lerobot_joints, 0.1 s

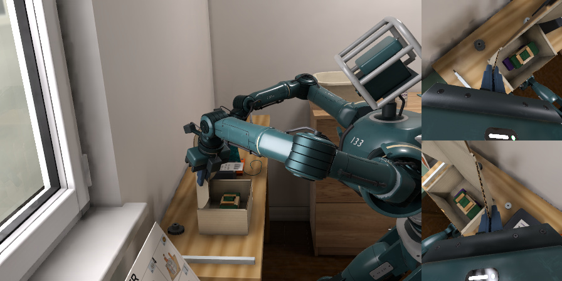R joints 119 52 -113 103 -67 46 -9, 534 -147 949, 39 52 -75, 80 -60 1, 2. L joints 124 37 -112 89 -62 64 -4, 546 123 985, 28 -34 -90, -77 -63 0, 2. Torso joints 247. Base. Camera 324 1243 1484, 16 -93 -32, -99 -14 -7
{"right_j1.pos": 118.9, "right_j2.pos": 52.0, "right_j3.pos": -112.6, "right_j4.pos": 102.8, "right_j5.pos": -67.3, "right_j6.pos": 46.4, "right_j7.pos": -9.1, "right_grip.pos": 2, "left_j1.pos": 123.7, "left_j2.pos": 36.9, "left_j3.pos": -111.9, "left_j4.pos": 88.9, "left_j5.pos": -61.9, "left_j6.pos": 64.2, "left_j7.pos": -4.3, "left_grip.pos": 2, "t1.pos": 247.4, "forward.pos": 0.0, "left.pos": 0.0, "turn_left.pos": 0.0}

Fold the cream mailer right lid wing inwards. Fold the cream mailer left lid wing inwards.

{"right_j1.pos": 126.3, "right_j2.pos": 49.3, "right_j3.pos": -119.9, "right_j4.pos": 110.7, "right_j5.pos": -82.4, "right_j6.pos": 43.0, "right_j7.pos": 21.0, "right_grip.pos": 0, "left_j1.pos": 129.7, "left_j2.pos": 34.7, "left_j3.pos": -118.0, "left_j4.pos": 94.6, "left_j5.pos": -66.4, "left_j6.pos": 59.7, "left_j7.pos": 17.2, "left_grip.pos": 0, "t1.pos": 246.9, "forward.pos": 0.0, "left.pos": -0.1, "turn_left.pos": 0.0}
